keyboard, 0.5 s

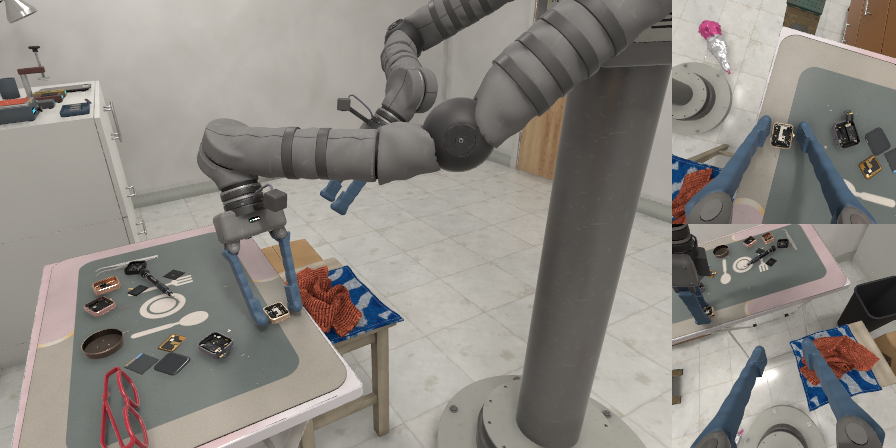R -21 335 820, -61 76 -20, -30 0 95, 56. L -115 407 567, 23 90 -37, -85 0 -53, 41. Camera 1128, -2 43 90, 100 6 0

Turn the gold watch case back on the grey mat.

L> r9 s1 x13
